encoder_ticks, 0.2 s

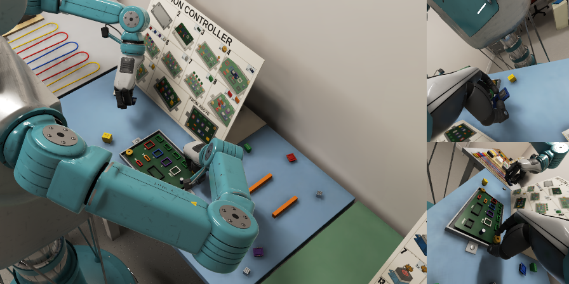R joints 62 57 -91 105 89 -34 -39, 391 -179 836, -1 3 -100, 25 97 3, 14, tips 15 28 124, 15 71 126, 6 44 73. L joints 67 30 -80 85 104 -80 -89, 385 96 881, -2 -1 -100, 75 67 -3, 10, tips 17 -28 106, 18 -62 108, 6 -44 68. Torso joints 348. Base. Camera -85 -778 1917, 42 47 -78, 76 -65 1
2758,2698,1011,3246,3066,1660,1607,14,15,28,124,15,71,126,6,44,73,2806,2389,1133,3019,3236,1133,1033,10,17,-28,106,18,-62,108,6,-44,68,348,0,0,2048

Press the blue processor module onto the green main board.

2760,2700,1013,3240,3065,1660,1604,12,15,28,124,13,64,125,6,44,73,2806,2385,1133,3016,3236,1133,1032,0,16,-30,105,18,-57,107,6,-44,69,348,0,0,2048
